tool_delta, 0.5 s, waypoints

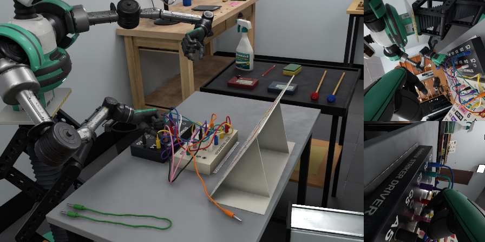R -115 686 1217, 68 60 -43, 53 0 85, 0, tips 11 37 124, 16 59 126, 6 45 62, -10 43 56, -22 42 51. L 24 475 1451, 24 43 -87, 96 1 27, 8, tips 15 -30 124, 15 -63 125, 6 -43 74, -10 -40 66, -22 -39 59. Base. Camera 1550, -3 46 89, 100 7 0

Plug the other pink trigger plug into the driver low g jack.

R500500500501501499502t500498500i499503500m500500500r500500500l500500500 L501502501500500500501t500500500i500500501m500500500r500500499l501499499 B500500500
